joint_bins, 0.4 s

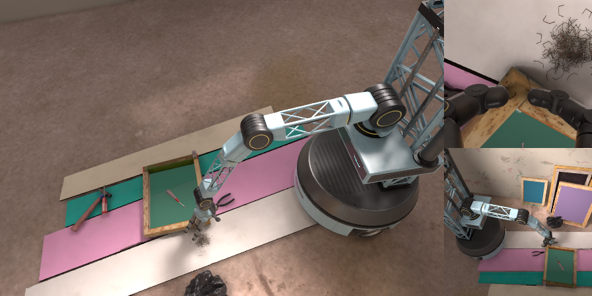R joints 0 90 8 62 -13 27 -26, 829 62 70, 7 3 -100, 79 61 7, 21, tips 0 -23 158, 30 122 159, 0 22 160, -30 122 159. Torso joints 96. Camera 703 735 1701, -1 -57 -82, -99 15 -9

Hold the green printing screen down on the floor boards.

128 128 128 128 128 129 128 21 128 132 127 128 128 128 128 124 128 128 127 129 128
